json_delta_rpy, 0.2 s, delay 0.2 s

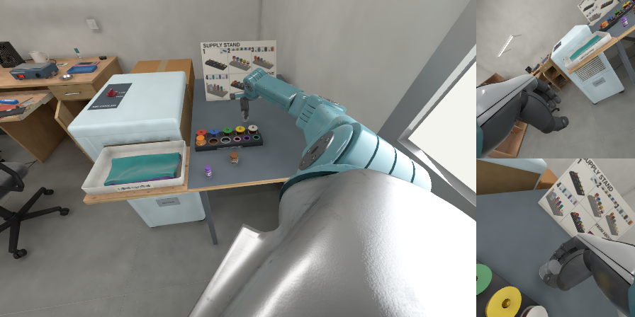R 462 -718 65, 0 0 -100, 63 -78 0, 26, tips 15 26 124, 21 67 125, 4 67 125. L 418 218 147, 20 -14 -97, -80 55 -25, 32, tips 15 -23 124, 21 -70 125, 4 -70 125. Base. Head -59 46. Camera 110 -69 523, 36 -60 -72, -86 -51 0

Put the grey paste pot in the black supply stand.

{"right": {"position": {"x": -0.1, "y": 4.2, "z": 11.2}, "rotation": {"roll": -0.3, "pitch": -0.6, "yaw": 2.6}, "grip": 0.12}}
